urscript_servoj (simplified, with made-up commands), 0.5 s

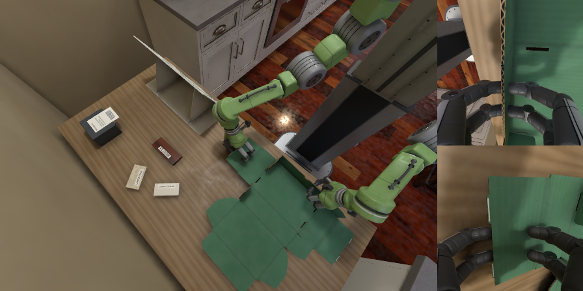R joints 23 -7 43 48 61 -114 -74, 459 -252 824, 1 42 -91, 3 91 42, 45, tips 18 -31 131, 18 31 130, -18 31 131, -18 -31 131. L joints -10 -21 46 70 63 -125 -126, 390 62 859, -16 -30 -94, 99 -5 -15, 0, tips 18 4 128, 18 -11 130, -18 -11 131, -18 3 128. Torso joints 816. Base. Camera 767 -116 1625, -31 -27 -91, -69 73 2
right: servoj([0.4040, -0.1250, 0.7522, 0.8409, 1.0665, -1.9979, -1.2936])
right: rq_move(164)
right: set_thumb([0.018, -0.031, 0.131])
right: set_index([0.018, 0.031, 0.130])
right: set_middle([-0.018, 0.031, 0.131])
right: set_ring([-0.018, -0.031, 0.131])
left: servoj([-0.1705, -0.3587, 0.7959, 1.2153, 1.0944, -2.1772, -2.1962])
left: rq_move(255)
left: set_thumb([0.018, 0.004, 0.128])
left: set_index([0.018, -0.011, 0.130])
left: set_middle([-0.018, -0.011, 0.131])
left: set_ring([-0.018, 0.003, 0.128])
set_torso([0.816])
set_base([0.000, 0.000, 0.0000])

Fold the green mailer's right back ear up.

right: servoj([0.3599, -0.1609, 0.7708, 0.8655, 1.0651, -1.9807, -1.2588])
right: rq_move(162)
right: set_index([0.018, 0.032, 0.131])
right: set_middle([-0.018, 0.032, 0.131])
left: servoj([-0.1598, -0.3565, 0.7973, 1.2092, 1.1116, -2.1825, -2.2015])
left: set_thumb([0.018, -0.008, 0.119])
left: set_index([0.018, 0.013, 0.114])
left: set_middle([-0.018, 0.011, 0.117])
left: set_ring([-0.018, -0.023, 0.098])
set_base([0.000, 0.000, 0.0002])
